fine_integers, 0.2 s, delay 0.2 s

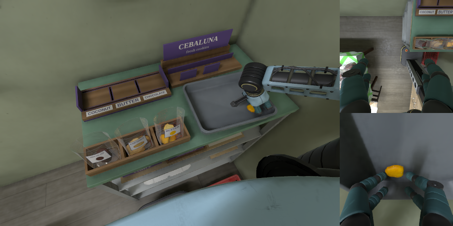R 354 -492 890, -1 -53 -85, 100 -2 0, 37, tips 18 -27 131, 19 27 131, -19 26 131, -19 -26 131. L 329 319 1221, 0 0 -100, 0 -100 0, 112, tips 19 66 131, 19 -66 131, -19 -66 131, -19 66 131. Base. Head -20 57. Camera 118 -24 1416, 51 -18 -84, -34 -94 0
35364,-49238,88951,19236,18849,-5524,3693,1831,-2659,13074,1857,2655,13086,-1857,2606,13057,-1857,-2619,13062,32934,31877,122080,31408,-7,-40,11170,1856,6609,13105,1857,-6607,13105,-1857,-6607,13105,-1857,6611,13102,0,0,0,-3492,10011

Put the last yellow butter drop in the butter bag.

35364,-49221,88692,19237,18850,-5522,2285,1831,-1638,13072,1857,2129,13163,-1857,2032,13050,-1857,-2044,13055,32926,31889,122080,31405,-7,-24,11170,1856,6609,13105,1857,-6607,13105,-1857,-6607,13105,-1857,6611,13103,0,0,0,-3488,10008
